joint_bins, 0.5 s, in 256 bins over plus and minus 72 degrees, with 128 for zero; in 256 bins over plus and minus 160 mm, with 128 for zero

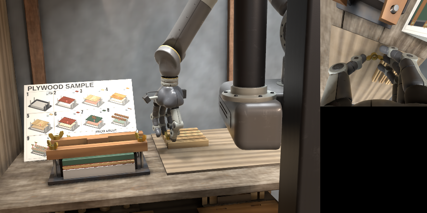R joints -13 48 27 103 -49 37 26, 532 316 917, 8 4 -100, 86 49 9, 46, tips 0 -33 176, 30 24 177, 0 37 179, -30 24 177. Torso joints 874. Base. Camera -628 272 1265, 98 6 -21, 5 -100 -3

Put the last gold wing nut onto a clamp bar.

130 125 144 122 124 145 95 51 128 128 128 128 128 128 128 128 128 128 128 128 128 128 128 128
